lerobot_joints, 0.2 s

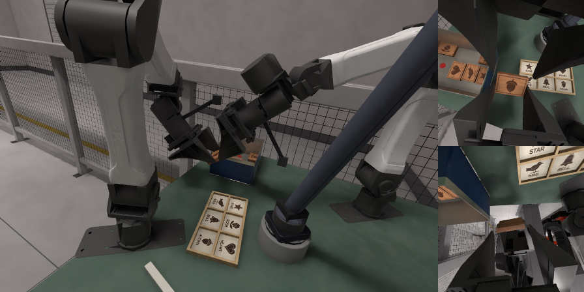R joints 76 -1 115 20 103 7, 190 87 127, 39 63 -67, -88 48 -6, 69. L joints 15 -6 129 65 49 72, 206 113 109, -29 -60 -75, -88 48 -5, 54. Camera -254 232 358, 87 -24 -43, -22 -97 10
{"right_j1.pos": 76.1, "right_j2.pos": -1.2, "right_j3.pos": 115.0, "right_j4.pos": 19.9, "right_j5.pos": 103.2, "right_j6.pos": 7.5, "right_grip.pos": 92, "left_j1.pos": 15.1, "left_j2.pos": -5.6, "left_j3.pos": 129.5, "left_j4.pos": 65.2, "left_j5.pos": 49.4, "left_j6.pos": 71.8, "left_grip.pos": 72}

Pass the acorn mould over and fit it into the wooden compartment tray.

{"right_j1.pos": 75.9, "right_j2.pos": 0.2, "right_j3.pos": 114.8, "right_j4.pos": 18.3, "right_j5.pos": 103.2, "right_j6.pos": 7.1, "right_grip.pos": 92, "left_j1.pos": 15.1, "left_j2.pos": -5.6, "left_j3.pos": 129.5, "left_j4.pos": 65.2, "left_j5.pos": 49.4, "left_j6.pos": 71.8, "left_grip.pos": 69}
